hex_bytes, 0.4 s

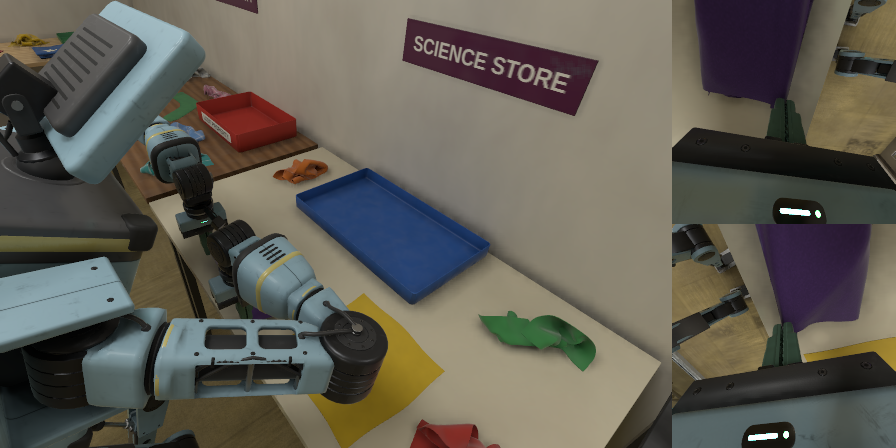R -183 672 531, -1 100 0, 84 0 55, 2. L -320 673 743, 0 100 -1, -84 -1 -54, 2. Base. Camera 714, 1 62 79, 100 -2 0

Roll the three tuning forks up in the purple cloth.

8017EC82D800800800F957F8814834800800800F96800800800
